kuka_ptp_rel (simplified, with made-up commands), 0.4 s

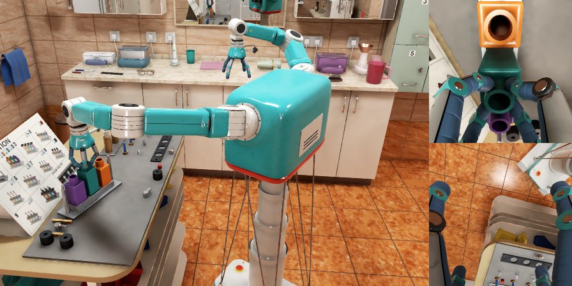R joints 86 77 -54 112 -69 105 149, 390 -299 319, 0 0 -100, 0 100 0, 126, tips 0 -73 123, 72 0 123, 0 72 123, -72 0 123. L joints 81 78 -87 73 -76 81 -116, 506 508 164, -1 0 -100, -59 -81 0, 23, tips 0 16 123, 18 0 122, 0 -20 123, -19 0 123. Torso joints 494. Base. Camera -556 1188 868, 52 -72 -47, -81 -59 0

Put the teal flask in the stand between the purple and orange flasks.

L: PTP_REL {A1 -2.32, A2 -0.81, A3 -0.22, A4 -0.03, A5 -0.51, A6 -2.58, A7 0.11}
L: GRIP(8.4)
L: SET_index({index_x 0.7, index_y -0.5, index_z 1.3})
L: SET_ring({ring_x 0.0, ring_y -1.0, ring_z -1.0})
